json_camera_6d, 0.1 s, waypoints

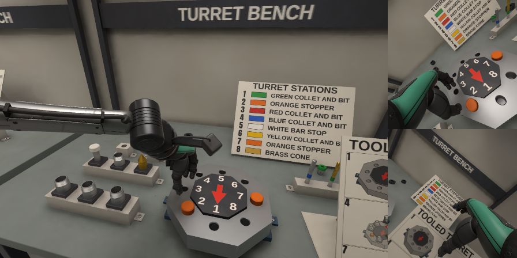R 395 -3 314, -1 62 78, -1 -78 62, 96, tips 15 -12 123, 21 106 124, 4 106 125, -13 107 122, -28 104 102. L -23 127 461, 0 90 44, -34 41 -84, 45, tips 15 -17 124, 24 -77 126, 6 -77 125, -10 -40 66, -21 -39 60. Base. Head -1 15. Camera 441, 0 -90 -45
{"right": {"position": [0.395, -0.003, 0.314], "rotation": [-1.000, 0.002, -0.018, -0.013, -0.782, 0.623], "gripper": 0.096, "thumb": [0.015, -0.012, 0.123], "index": [0.021, 0.106, 0.124], "middle": [0.004, 0.106, 0.125], "ring": [-0.013, 0.107, 0.122], "little": [-0.028, 0.104, 0.102]}, "left": {"position": [-0.023, 0.127, 0.461], "rotation": [0.939, 0.148, -0.310, -0.344, 0.415, -0.843], "gripper": 0.045, "thumb": [0.015, -0.017, 0.124], "index": [0.024, -0.077, 0.126], "middle": [0.006, -0.077, 0.125], "ring": [-0.010, -0.040, 0.066], "little": [-0.021, -0.039, 0.060]}, "base": [0.000, 0.000, 0.000], "head": [-0.024, 0.262]}

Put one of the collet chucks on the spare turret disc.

{"right": {"position": [0.395, -0.003, 0.315], "rotation": [-1.000, 0.002, -0.015, -0.011, -0.780, 0.626], "gripper": 0.096, "thumb": [0.015, -0.012, 0.123], "index": [0.021, 0.106, 0.124], "middle": [0.004, 0.106, 0.125], "ring": [-0.013, 0.107, 0.122], "little": [-0.028, 0.104, 0.102]}, "left": {"position": [-0.125, 0.120, 0.460], "rotation": [0.941, 0.148, -0.304, -0.338, 0.410, -0.847], "gripper": 0.045, "thumb": [0.015, -0.017, 0.124], "index": [0.024, -0.077, 0.126], "middle": [0.006, -0.078, 0.125], "ring": [-0.010, -0.040, 0.065], "little": [-0.021, -0.039, 0.060]}, "base": [0.000, 0.000, 0.000], "head": [-0.024, 0.262]}
